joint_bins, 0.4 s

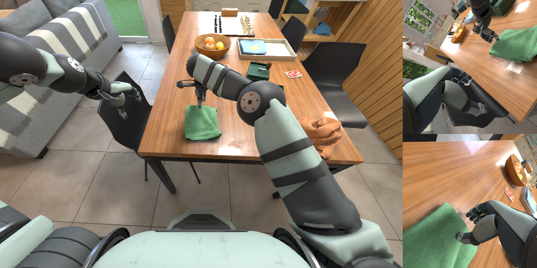R joints 112 -15 43 41 54 -34 -24, 628 9 804, -26 -1 -97, 97 2 -26, 40, tips 13 13 104, 17 66 106, 4 66 105, -10 67 102. L joints 140 57 70 118 72 -8 -41, 467 231 931, -1 0 -100, -97 26 1, 66, tips 12 0 104, 17 -78 105, 3 -79 105, -11 -79 102. Torso joints 549. Base. Head 0 55. Camera 126 2 1271, 57 0 -82, 0 -100 0

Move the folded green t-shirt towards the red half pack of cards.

129 144 146 168 123 174 142 128 128 128 128 128 128 128 128 128 128 128 128 128 128 128 128 128 128 128 128 210 128 128 128 128 128 128 128 128 128 128 128 128 128 128 128 128 128 128
